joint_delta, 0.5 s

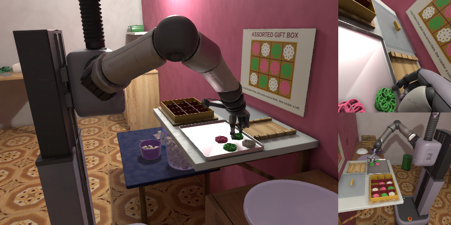R joints 131 50 27 113 -85 -19 15, 494 -146 23, -1 0 -100, 79 61 -1, 29, tips 13 11 104, 12 68 105, 5 36 62, -8 34 55. Torso joints 700. Base. Camera 102 -879 382, 20 93 -32, 97 -22 -4

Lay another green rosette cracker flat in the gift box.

R494494496498489509511492t500505500i500494500m500500499r500500499 B500500500
